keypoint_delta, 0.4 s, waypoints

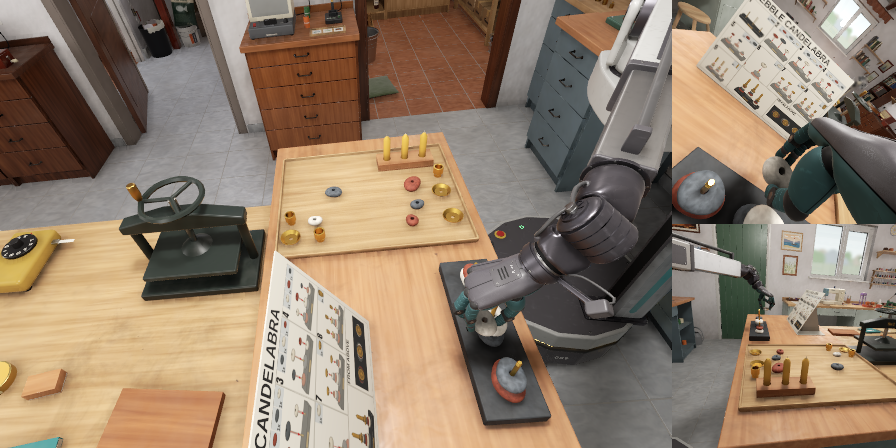R 195 585 310, 0 100 0, -100 0 -1, 33, tips 16 20 122, 24 68 123, 6 67 123, -8 29 64, -17 31 57. Base. Camera 1532, -7 72 69, 100 9 0

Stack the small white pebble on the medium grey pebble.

R548502437487499501516500499t503526492i498486497m500489496r500500498l501500501 B500500500
